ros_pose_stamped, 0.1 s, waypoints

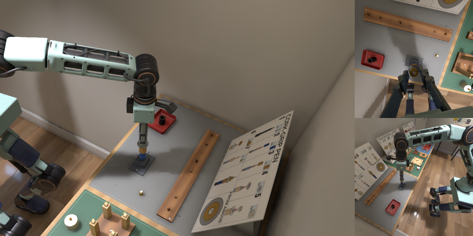R 617 117 157, 0 0 -100, 32 -95 0, 34. Base. Camera 828 -483 963, -12 66 -74, 95 29 11
pose: {position: {x: 0.6170, y: 0.1171, z: 0.1566}, orientation: {x: -0.987, y: -0.161, z: -0.002, w: 0.001}}
gripper: {position: 0.0341}
base: {forward: 0.0000, left: 0.0000, turn_left: 0.000}

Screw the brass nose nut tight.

pose: {position: {x: 0.6172, y: 0.1171, z: 0.1567}, orientation: {x: -0.988, y: -0.153, z: -0.001, w: 0.002}}
gripper: {position: 0.0131}
base: {forward: 0.0004, left: -0.0001, turn_left: 0.000}
